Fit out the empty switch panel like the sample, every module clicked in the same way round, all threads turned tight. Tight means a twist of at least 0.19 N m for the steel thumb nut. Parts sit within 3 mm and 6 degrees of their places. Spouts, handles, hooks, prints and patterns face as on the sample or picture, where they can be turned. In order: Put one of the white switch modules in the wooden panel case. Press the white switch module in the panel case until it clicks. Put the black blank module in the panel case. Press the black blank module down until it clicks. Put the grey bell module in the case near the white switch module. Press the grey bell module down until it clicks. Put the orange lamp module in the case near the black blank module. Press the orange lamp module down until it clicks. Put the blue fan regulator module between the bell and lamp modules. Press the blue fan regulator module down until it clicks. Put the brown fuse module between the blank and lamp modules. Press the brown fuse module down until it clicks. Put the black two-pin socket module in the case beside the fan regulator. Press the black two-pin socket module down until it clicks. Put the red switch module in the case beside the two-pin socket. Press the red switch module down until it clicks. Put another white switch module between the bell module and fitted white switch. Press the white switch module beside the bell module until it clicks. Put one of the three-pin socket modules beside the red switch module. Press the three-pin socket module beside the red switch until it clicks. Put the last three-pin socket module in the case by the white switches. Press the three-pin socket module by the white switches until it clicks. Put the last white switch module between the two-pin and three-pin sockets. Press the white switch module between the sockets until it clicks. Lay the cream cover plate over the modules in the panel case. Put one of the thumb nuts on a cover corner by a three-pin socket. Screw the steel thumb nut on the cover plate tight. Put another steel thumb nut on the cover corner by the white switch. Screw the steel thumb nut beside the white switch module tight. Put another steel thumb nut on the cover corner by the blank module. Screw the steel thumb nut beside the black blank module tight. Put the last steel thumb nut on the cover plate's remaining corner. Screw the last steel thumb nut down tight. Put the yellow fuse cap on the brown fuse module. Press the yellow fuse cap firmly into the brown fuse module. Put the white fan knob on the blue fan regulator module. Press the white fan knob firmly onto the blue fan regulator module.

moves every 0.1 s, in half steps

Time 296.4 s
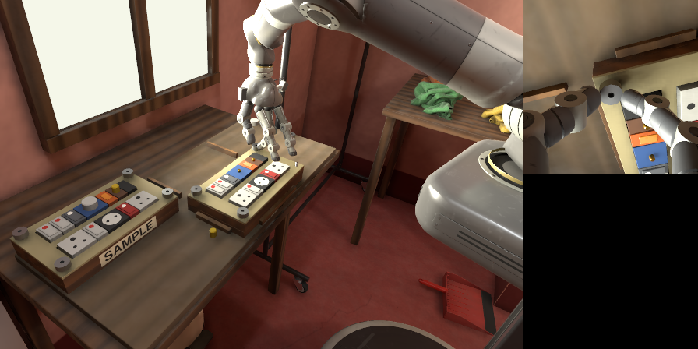C534 R505614461499599490570493429019t500478675i530609669m500521678r470609668e526508379

R503490500499418508500t500497500e518466519
R501492502500396510500t500496500i500507495m500503500r500507496e524458524
R500496500502388512500i500511492r500509495e529454530
R500498500500386513500i500512491r500509494
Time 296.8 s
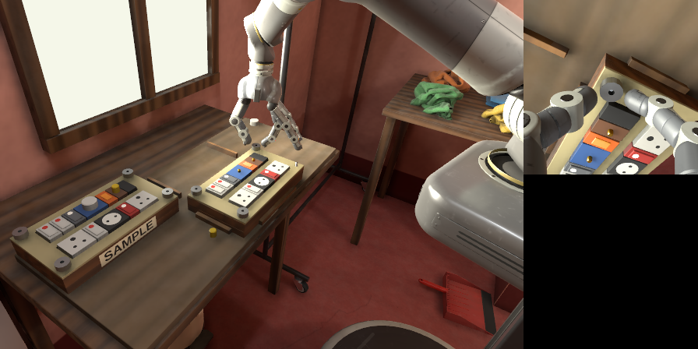C534 R505613461499599490600500499026t500474676i530617664m500524678r470616664e532499384

R501498502500386513500i500509493r500509493
R500498500502386512500i500506495r500507494
R500498500502386512500
R500500500502386512500
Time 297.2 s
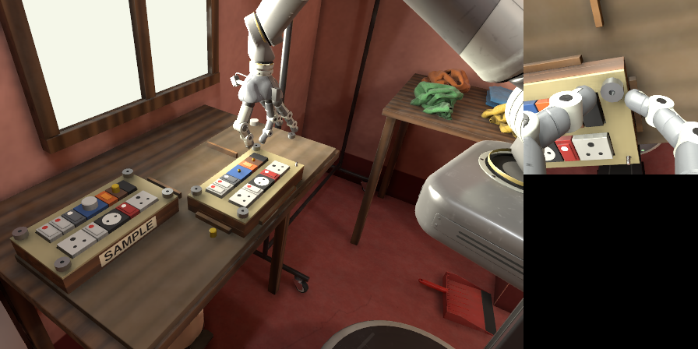C534 R505613461500599490572507569027t500474676i530624658m500524678r470623658e539490392

R501500502500388513500e528476531
R502500499499388511500r500501499
R500500500500386510500
R500498500502386512500
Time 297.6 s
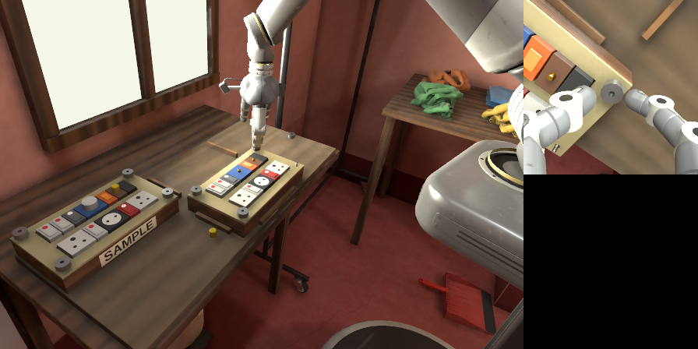C534 R505613461500599490482510598027t500474676i530624657m500524678r470624657e545485399

R501498502500386513500
R500498500500386513500
R500500500499388511500
R500500500500388510500
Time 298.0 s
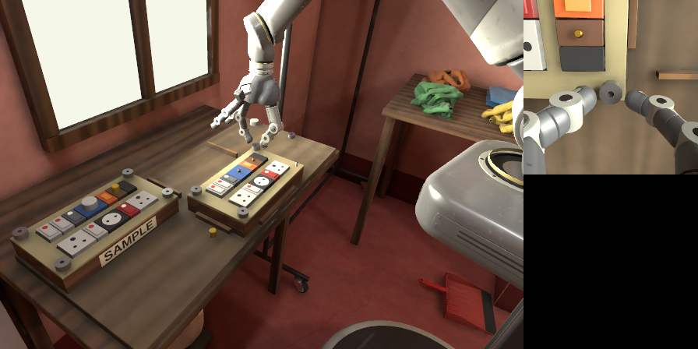C534 R505613461500599489418506558027t500474676i530624657m500524678r470625657e553482408

R502500499502386512500e525494528
R502500499500386513500
R500500500500386513500
R501500502500388513500
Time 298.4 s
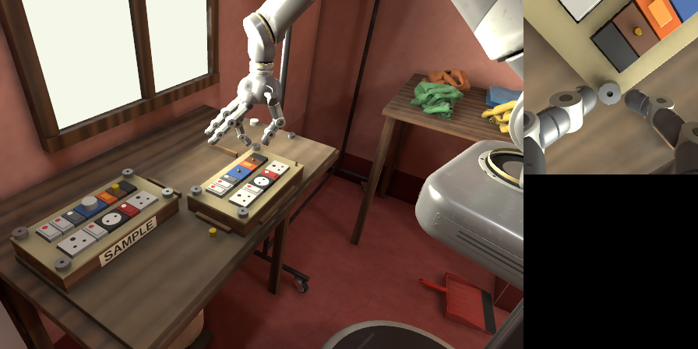C534 R505613461499599490407496464027t500474676i530624657m500524678r470625657e559481414

R501502502500388510500
R500504500502386512500e523504528
R500508500500386513500
R500510500499392511500
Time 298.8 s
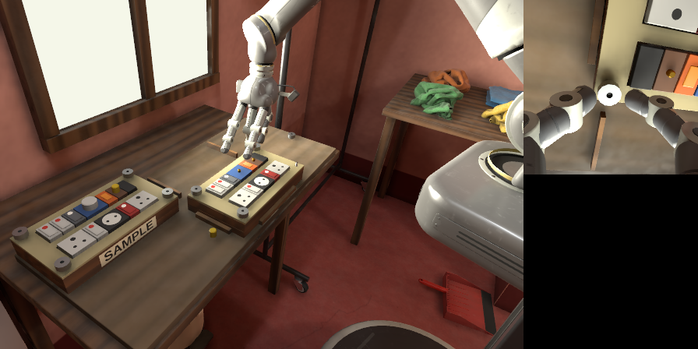C534 R506614461499599490469490406027t500474676i530624657m500524678r470625657e565481421

R500508500500412510500
R500508500501436507500
R500504500500466503500
R500500500500490500500
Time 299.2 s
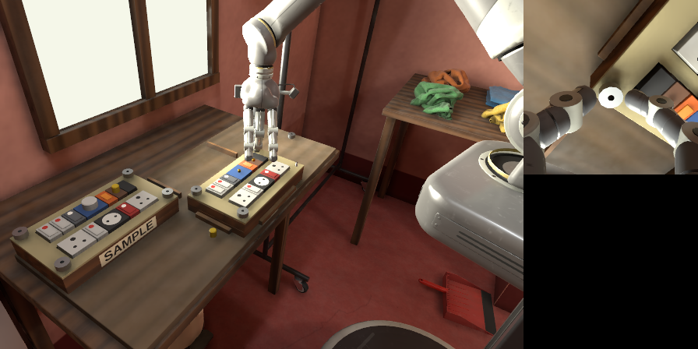C534 R505615462500599489509490401027t500474676i530624657m500524678r470625657e569483426

hold
hold
R500500500500502500500t500503500m500496500
Rt500504500m500495500
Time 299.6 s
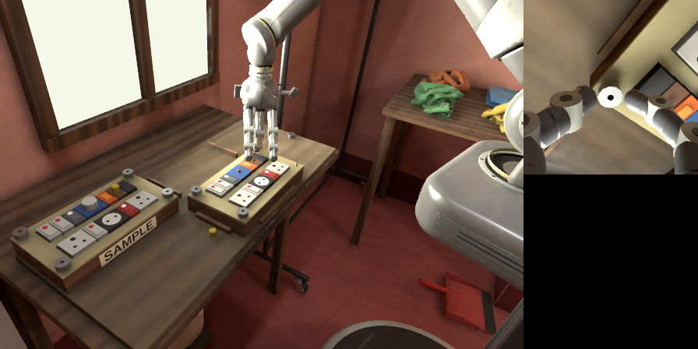C534 R505615461500599490508490401025t500475676i530624657m500523678r470625657e568483426

R500500500500504500500
Rt500504500m500496500
R500500500500502500500t500501500m500497499
R500500500500506500500t500504499i500496503m500491497r500496504
